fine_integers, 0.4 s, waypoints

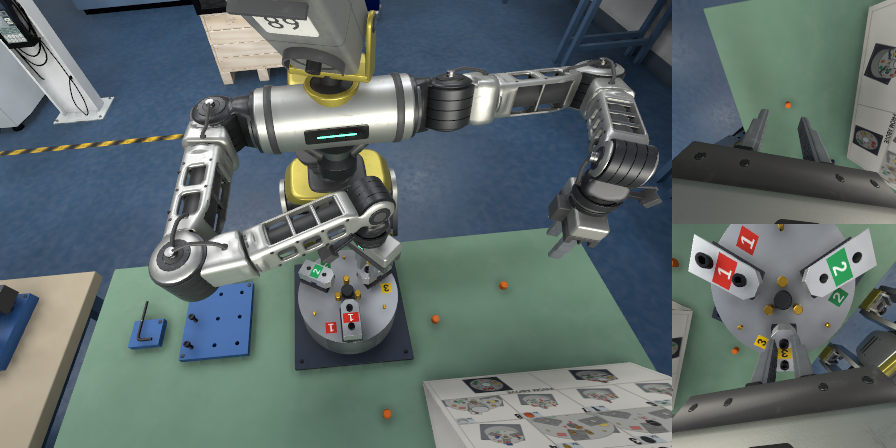R 283 36 146, 0 0 -100, -75 -66 0, 20. L 289 400 181, 0 0 -100, 93 -36 0, 42. Base. Camera 610 -21 757, -59 0 -81, 9 99 -6
28298,3643,14604,28588,-12994,29,2006,28915,40004,18101,-25908,-17701,13,4181,0,0,0

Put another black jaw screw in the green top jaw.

28349,2774,16203,28972,-12115,27,2006,28908,40012,18122,-25934,-17678,11,4181,18,3,7
